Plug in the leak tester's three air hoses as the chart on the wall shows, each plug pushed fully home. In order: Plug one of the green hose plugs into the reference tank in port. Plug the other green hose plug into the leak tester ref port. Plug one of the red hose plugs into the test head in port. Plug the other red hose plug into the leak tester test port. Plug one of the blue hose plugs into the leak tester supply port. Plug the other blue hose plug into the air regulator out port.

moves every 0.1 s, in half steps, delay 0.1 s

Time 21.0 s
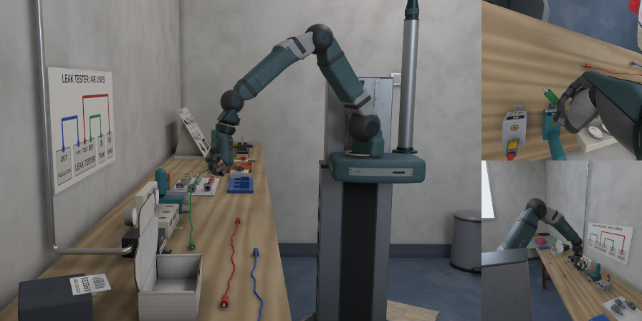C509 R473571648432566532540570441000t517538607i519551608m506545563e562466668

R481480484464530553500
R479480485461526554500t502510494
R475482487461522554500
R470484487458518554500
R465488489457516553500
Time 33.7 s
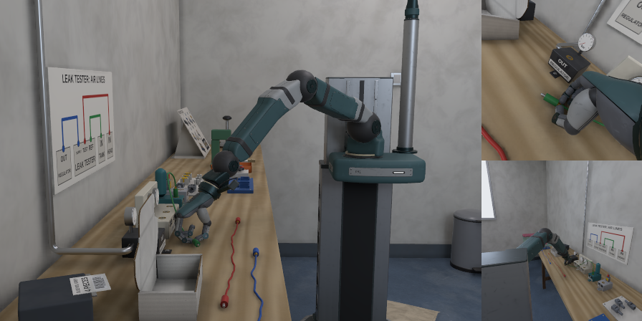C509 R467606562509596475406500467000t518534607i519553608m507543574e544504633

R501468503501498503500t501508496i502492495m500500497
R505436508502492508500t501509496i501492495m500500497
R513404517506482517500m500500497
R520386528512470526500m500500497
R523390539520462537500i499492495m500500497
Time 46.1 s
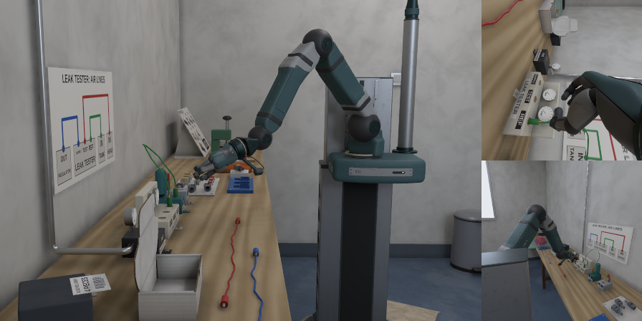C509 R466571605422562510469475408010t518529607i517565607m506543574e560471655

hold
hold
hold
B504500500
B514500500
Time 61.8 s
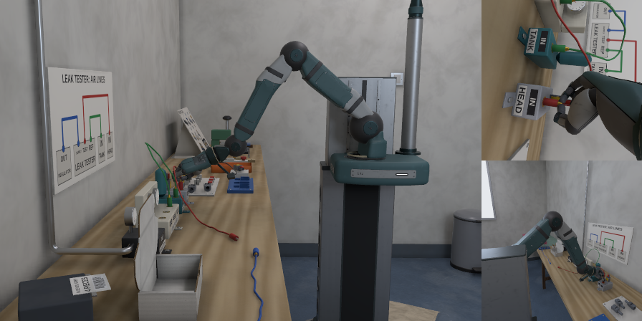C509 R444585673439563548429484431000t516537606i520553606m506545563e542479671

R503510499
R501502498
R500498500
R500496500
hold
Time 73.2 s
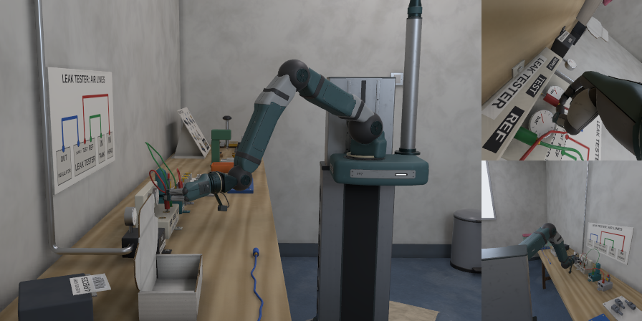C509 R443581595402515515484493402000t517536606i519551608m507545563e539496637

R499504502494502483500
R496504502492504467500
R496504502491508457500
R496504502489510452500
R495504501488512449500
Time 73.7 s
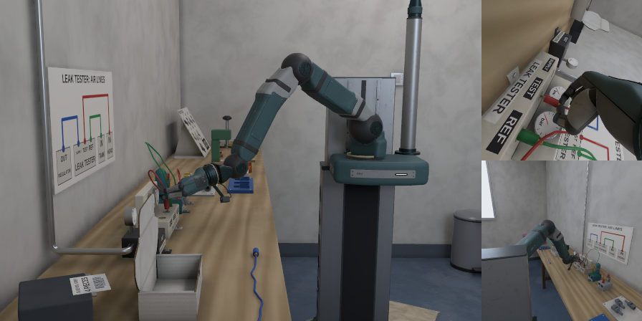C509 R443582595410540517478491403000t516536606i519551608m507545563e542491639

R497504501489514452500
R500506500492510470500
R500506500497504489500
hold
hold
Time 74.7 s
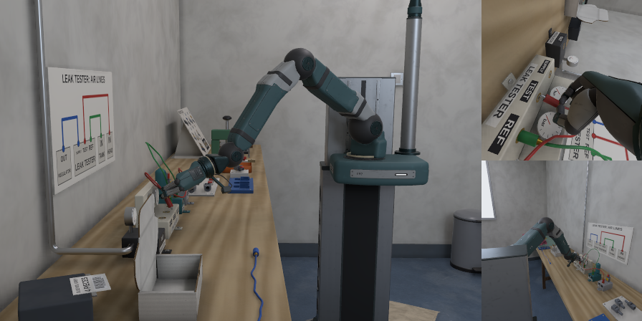C509 R443581595414548518475491404000t516536606i519551608m507545563e544487641

R503494499512492547500
R503496499508494537500
R502498501504498521500
hold
hold
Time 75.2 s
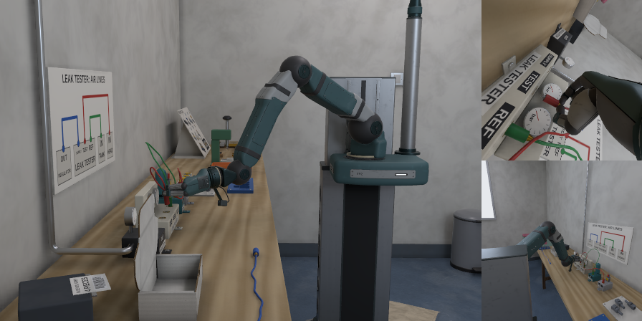C509 R443578595403517515483492402000t516536606i519551608m507545563e541493638

hold
R499512497
R499520495
R499516495502500501500
R499510497
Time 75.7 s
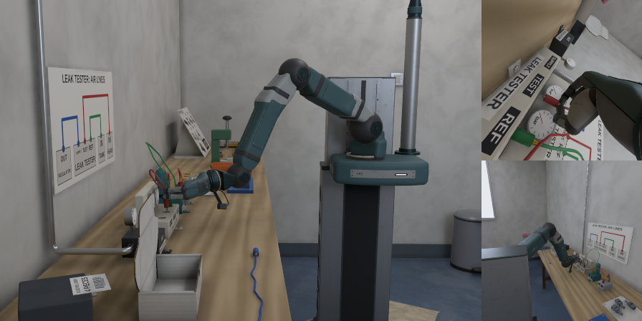C509 R443581594403517515483492402000t516536606i519551608m507545563e540495638

R501506498500500500500
R500504500498500496500
R499502502493502484500
R498502503488504470500
R499502506484508460500
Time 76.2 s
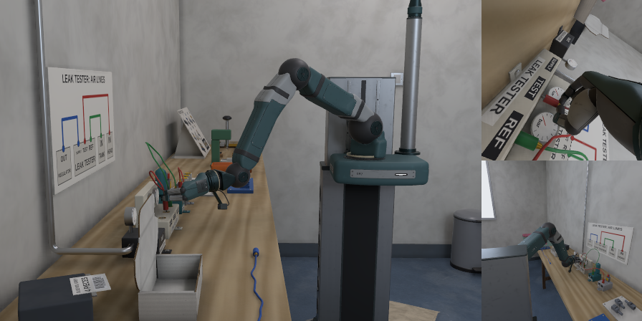C509 R442582594405529515481489402000t516536606i519551608m507545563e540493638

R499502506482510457500
R498502503480514456500
R498502503482514457500
R499506502489510472500
R503510499
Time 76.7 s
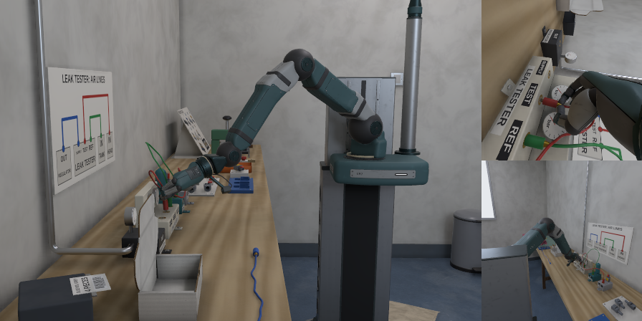C509 R442583596423562518466484407000t516535607i519551608m507545563e543488641

R503512499499500497500
R503510499
hold
hold
hold
R505518499t504513493i503488491
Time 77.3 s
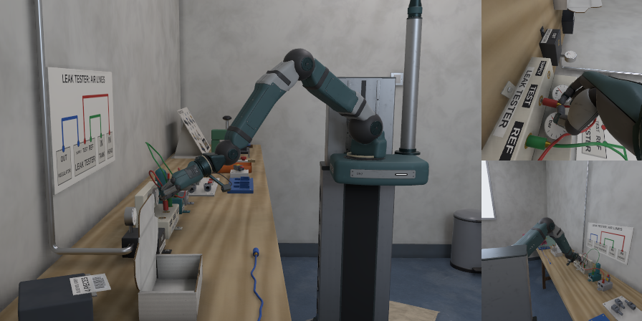C509 R442583596425563518465484408000t515535607i519551608m507545563e543487641

R508526498t504514493i503487491
R508534498t504514492
R506540501
R503538502
R503542502
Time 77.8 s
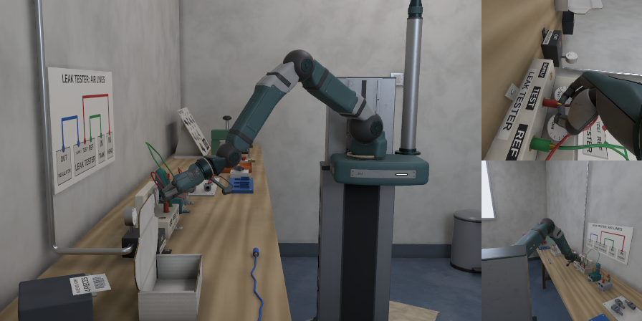C509 R443585595424563517465483408000t515536606i519552607m507545563e543488641

hold
R504540500
R504528500
R504514498
R504506498504498498500
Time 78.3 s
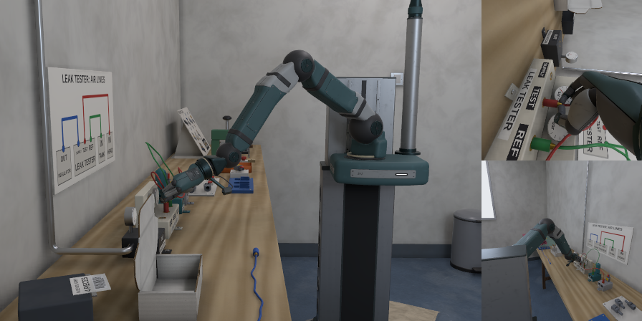C509 R443585595425563517465483408000t515536606i519552607m507545563e543489641

R502500497
R501498498
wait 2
Rt504512493i502489492m500500501
Rt503505497i500499496m500499505
Rt503497500i499510499m500499509
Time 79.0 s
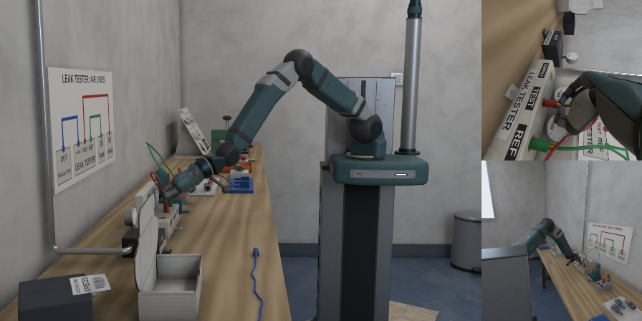C509 R443585595425564518465484408000t515536607i520551608m507545563e543488641

Rt502493500i498514500m500500507
Rt502493500i498514501m500501505
R501500498t501493500i499507501m500500502
Rt501496500i500501500m500500504
Rt501500500
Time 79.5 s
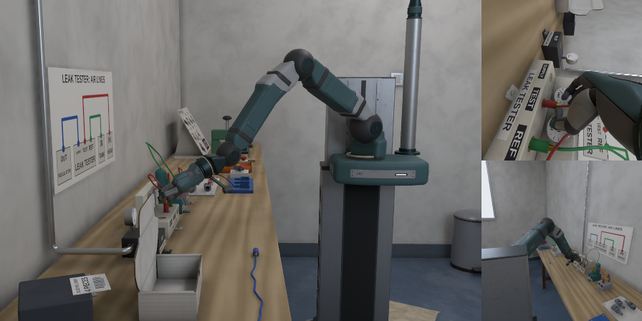C509 R443584595425564517465484407012t518528606i517566608m507544572e543488641

R506496497t500502500i500499500
R521490492500498500500m499500501
R543478486500494500500
R566466483500492500500
R583452482500490500500
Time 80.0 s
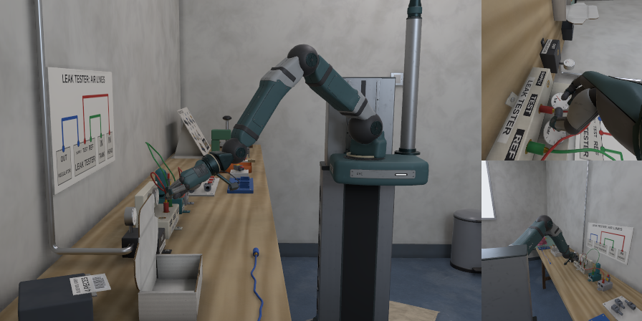C509 R450581592424564515468484406010t518529606i518565608m506544575e546484641

R595442482500488500500
R577452488500490500500
R538478495
hold
hold
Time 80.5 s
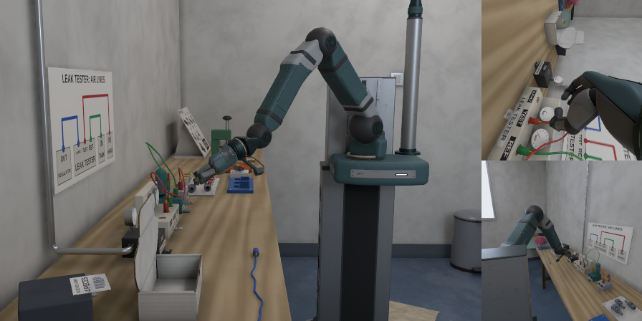C509 R467571589423563510475484404010t518529606i518565608m506544575e560471643

R500498500
R513498501
R535500500500496500500
R538500499
R521500501500498500500
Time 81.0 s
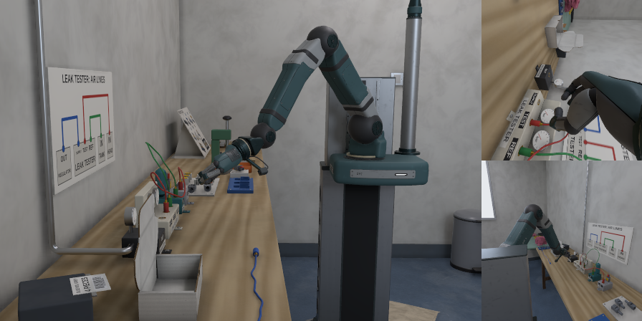C509 R472571589423563508477484404010t518529606i518565608m506544575e562470644

hold
hold
hold
B502500500
B508500500
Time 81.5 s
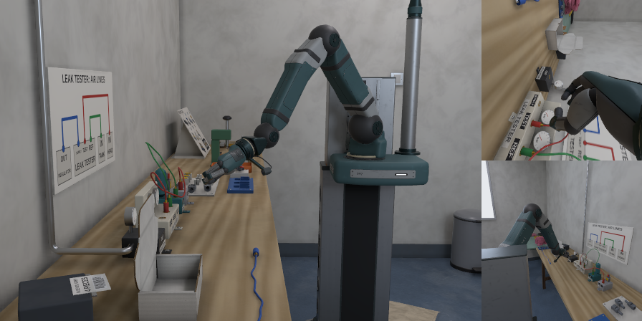C509 R473571589423563508477484404010t518529606i518565608m506544575e563469644

B517500500
B527500500
B535500500
B543500500
B550500500
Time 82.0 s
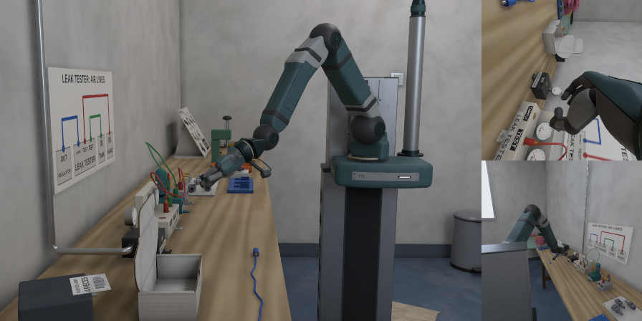C509 R472571576423563508477484404010t518529606i518565608m506544575e562469633

B555500499
B560500499
B564500500
B567500500
B569500500
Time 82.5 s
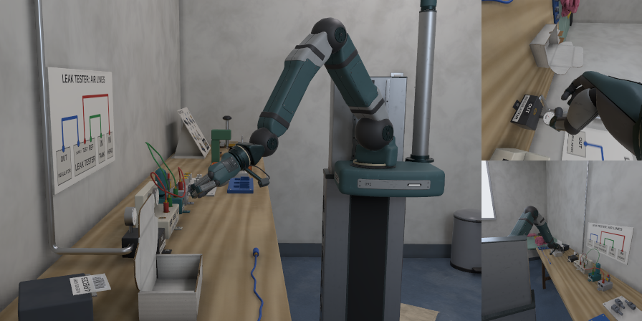C509 R469571543423563508477484404010t518529606i518565608m506544575e559469602

B569500500
B567500500
B565500499
B562500499
B557500500
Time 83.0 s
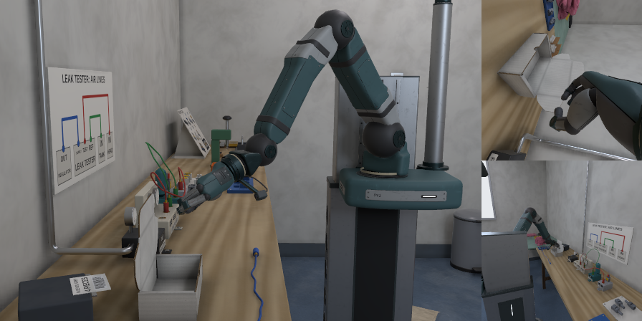C509 R466571506423563508477484404010t518529606i518565608m506544575e556469565

B551500500
B544500500
B537500500
B529500500
B520500500
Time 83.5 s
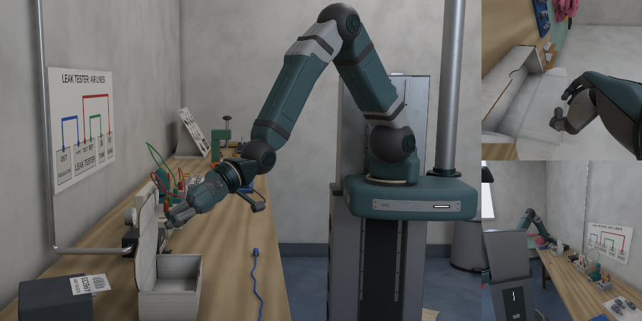C509 R464571482423563508477484404010t518529606i518565608m506544575e553469538

B511500500
hold
hold
hold
R501500498
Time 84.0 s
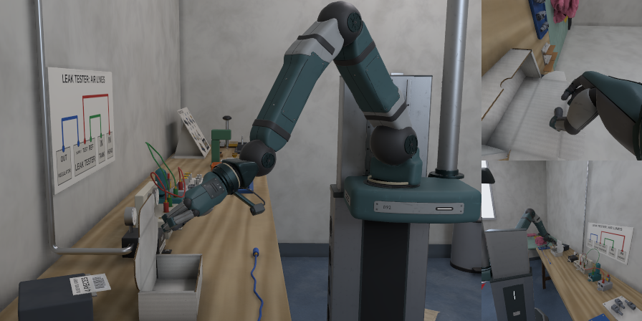C509 R463571478423563508477484404010t518529606i518565608m506544575e553469532

hold
hold
R532512524530490488500
R564524549562478474500
R571522561570468467500
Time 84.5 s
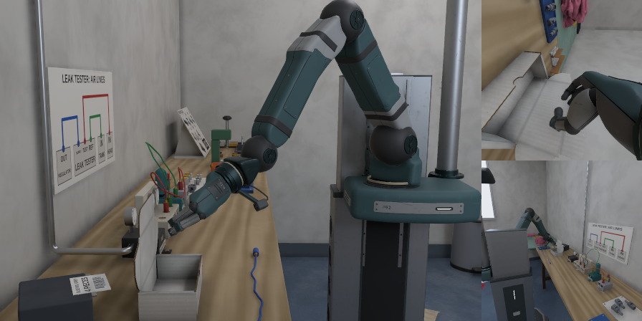C509 R468573481426566514482501402010t518529606i518565608m506544575e555468533

R567522560569464466500
R560520559566458463500
R557514561563454461500
R552510561558450457500
R548508561551448453500
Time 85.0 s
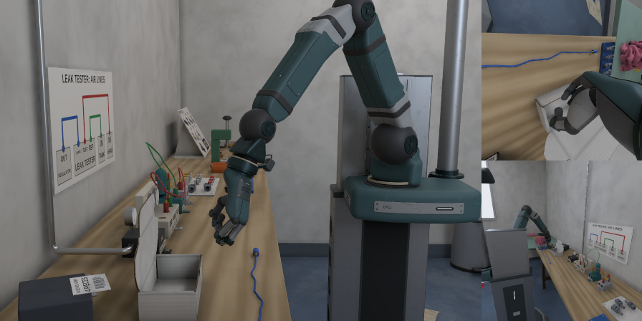C509 R486578498439573532528557422010t518529606i518565608m506544575e561463538

R545508561546448450500
R542508562539446446500
R542510562530446441500
R541514564524448435500
R539528567516452430500
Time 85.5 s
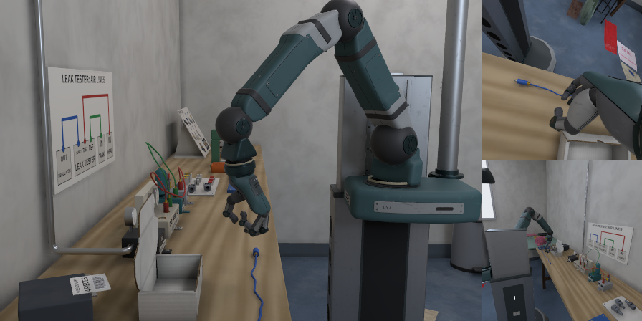C509 R499581515461586534583548473010t518529606i518565608m506544575e555467537

R537542566509458431500
R528556554501472443500
R518562541498484460500
R510542522499494478500
hold
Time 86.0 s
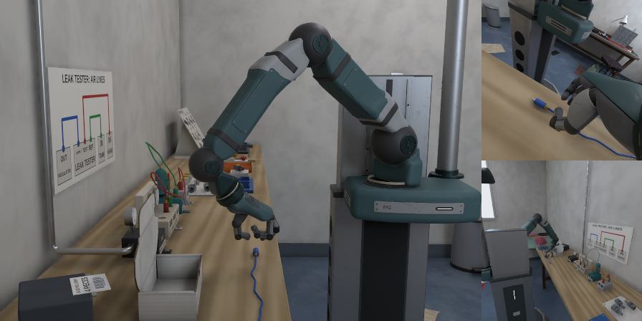C509 R507594530498595531600501502010t518529606i518565608m506544575e537480535

hold
hold
hold
R500500500500500500500
R500512504500502500500
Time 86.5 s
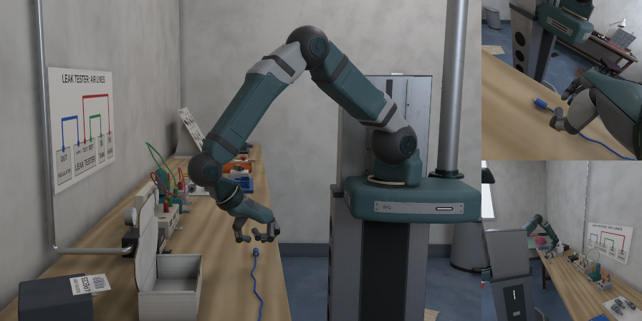C509 R508595530499595531600500502010t518529606i518565608m506544575e536482535

R501532514500504500500
R500540519500506500500
R500538516
R500530512500504500500
R502524508
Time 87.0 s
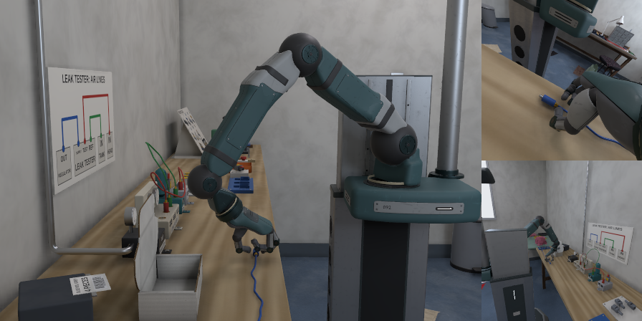C509 R508603534500595531600500498010t518529606i518565608m506544575e532486535

R501514505
hold
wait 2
Rt500504500i501495500
hold
hold
